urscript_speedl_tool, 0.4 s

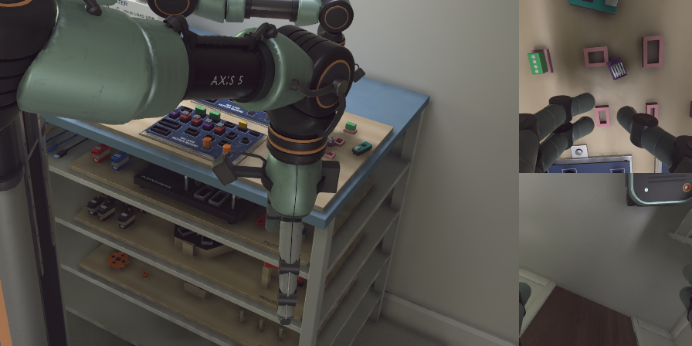R 60 515 600, 0 100 0, 0 0 100, 126, tips 0 -75 146, 12 74 147, -12 74 147. L 183 727 1339, 1 100 2, -61 2 -79, 19, tips 0 19 145, 12 -17 146, -12 -17 147. Base. Camera 1584, 4 55 83, 100 -6 0

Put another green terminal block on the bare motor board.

speedl(in_tool([-0.002, 0.002, 0.001, 0.00, 0.00, 0.00]), a=5) # right
rq_move(0) # right
set_thumb([0.000, 0.000, 0.000]) # right
set_index([0.000, 0.000, 0.000]) # right
set_middle([0.000, 0.000, 0.000]) # right
speedl(in_tool([0.074, -0.155, 0.032, -0.06, -0.01, -0.29]), a=5) # left
rq_move(216) # left
set_thumb([0.000, 0.000, 0.000]) # left
set_index([0.000, 0.000, 0.000]) # left
set_middle([0.000, 0.000, 0.000]) # left
set_base([0.000, 0.000, 0.000])
